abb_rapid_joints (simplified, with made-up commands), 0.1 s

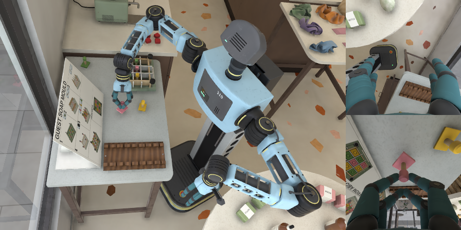R joints 93 85 -104 124 -85 59 62, 413 -260 958, 19 36 -91, -89 45 0, 14, tips 19 -14 130, 19 16 131, -19 5 130, -19 -5 130. L joints 95 84 -83 133 -82 98 46, 345 296 1050, 0 0 -100, 100 -5 0, 112, tips 19 66 131, 19 -66 131, -19 -66 131, -19 66 131. Torso joints 726. Base. Camera 746 455 2031, -40 -42 -81, -85 51 16
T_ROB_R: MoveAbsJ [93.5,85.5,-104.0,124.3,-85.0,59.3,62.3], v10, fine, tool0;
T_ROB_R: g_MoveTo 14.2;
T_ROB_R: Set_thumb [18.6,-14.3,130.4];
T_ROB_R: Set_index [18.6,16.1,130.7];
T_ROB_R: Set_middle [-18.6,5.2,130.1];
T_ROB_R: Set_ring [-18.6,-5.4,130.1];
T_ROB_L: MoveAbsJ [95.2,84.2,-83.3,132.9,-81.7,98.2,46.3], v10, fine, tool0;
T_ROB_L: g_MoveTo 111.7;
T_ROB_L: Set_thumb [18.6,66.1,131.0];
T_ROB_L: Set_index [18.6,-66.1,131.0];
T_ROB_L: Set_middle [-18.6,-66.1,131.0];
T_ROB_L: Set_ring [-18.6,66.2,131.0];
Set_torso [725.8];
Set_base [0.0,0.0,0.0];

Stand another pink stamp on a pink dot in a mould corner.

T_ROB_R: MoveAbsJ [97.4,93.5,-98.8,127.2,-75.8,70.4,48.7], v400, fine, tool0;
T_ROB_R: g_MoveTo 0.4;
T_ROB_R: Set_thumb [18.6,-3.1,126.1];
T_ROB_R: Set_index [18.6,-2.5,122.8];
T_ROB_R: Set_middle [-18.6,-11.1,120.8];
T_ROB_R: Set_ring [-18.6,10.9,120.8];
T_ROB_L: MoveAbsJ [95.2,84.2,-83.2,133.0,-81.6,98.2,46.3], v10, fine, tool0;
Set_base [0.1,0.1,0.0];
